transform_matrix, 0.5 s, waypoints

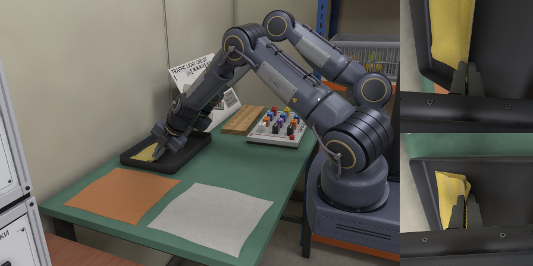R 685 -146 36, 58 1 -82, -82 0 -58, 3. L 686 46 35, 58 0 -81, -81 0 -58, 2. Base. Camera 35 970 550, 43 -83 -37, -89 -45 -4
right matrix: 0.010 -0.818 0.576 0.685 -1.000 -0.004 0.012 -0.146 -0.007 -0.576 -0.818 0.036; gripper: 0.003
left matrix: -0.001 -0.815 0.580 0.686 -1.000 0.000 -0.002 0.046 0.002 -0.580 -0.815 0.035; gripper: 0.002
base: 0.000 0.000 0.000

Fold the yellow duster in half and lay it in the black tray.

right matrix: 0.006 -0.819 0.573 0.664 -1.000 -0.002 0.007 -0.147 -0.004 -0.573 -0.819 0.033
left matrix: 0.004 -0.817 0.577 0.666 -1.000 -0.003 0.003 0.047 -0.001 -0.577 -0.817 0.032
